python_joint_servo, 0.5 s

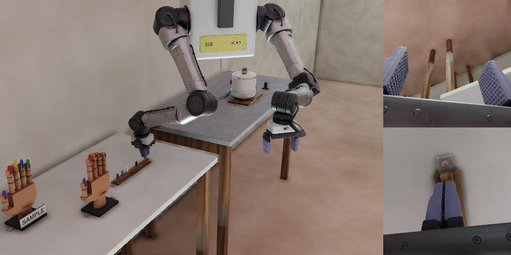R joints 41 -17 139 113 -29 -73 96, 36 -344 832, -15 15 -98, 70 71 0, 1. L joints 48 9 -51 74 40 -101 45, 576 53 1051, 0 0 -100, 0 -100 0, 94. Torso joints 562. Camera 1875 -636 1719, -89 25 -38, 27 96 0
right.servo_j([0.710, -0.300, 2.418, 1.970, -0.498, -1.275, 1.668])
right.gripper.move(0.001)
left.servo_j([0.838, 0.149, -0.882, 1.284, 0.707, -1.764, 0.780])
left.gripper.move(0.094)
torso.move(0.562)

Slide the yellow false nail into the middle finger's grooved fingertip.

right.servo_j([0.844, -0.266, 2.327, 2.096, -0.663, -1.359, 1.691])
right.gripper.move(0.000)
